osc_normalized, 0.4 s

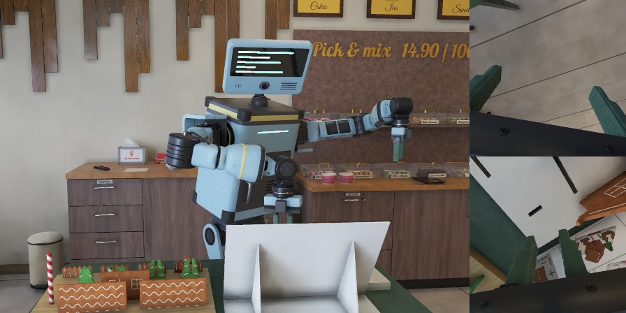R 420 -259 965, 1 0 -100, 84 54 1, 28. L 415 431 1150, -1 -1 -100, -35 94 -1, 110. Base. Camera 1323 -1241 1367, -75 65 -12, 66 76 0

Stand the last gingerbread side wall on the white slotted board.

[-0.228, -0.566, 0.016, -0.009, -0.001, -0.401, 0.48, 0.000, 0.000, 0.000, 0.000, 0.000, 0.000, -1.00, 0.000, 0.000, 0.000]
